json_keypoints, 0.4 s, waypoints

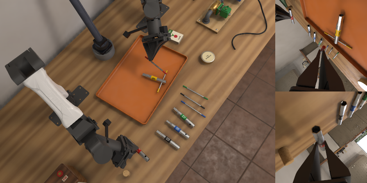R 423 -268 65, 70 34 -63, 1 88 48, 16. L 245 55 112, 63 -55 -55, 6 74 -67, 5. Camera 583 -318 947, -31 25 -92, 77 64 -9
{"right": {"points": [339.0, -308.2, 141.0, 422.5, -283.3, 56.6, 422.8, -252.0, 73.6]}, "left": {"points": [168.9, 120.3, 178.0, 245.3, 63.9, 103.5, 243.8, 45.2, 120.5]}}

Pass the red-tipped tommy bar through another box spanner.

{"right": {"points": [314.7, -255.6, 141.4, 402.5, -218.6, 67.4, 395.5, -195.2, 75.1]}, "left": {"points": [167.7, 121.6, 182.4, 244.9, 63.2, 110.4, 243.2, 45.7, 126.9]}}
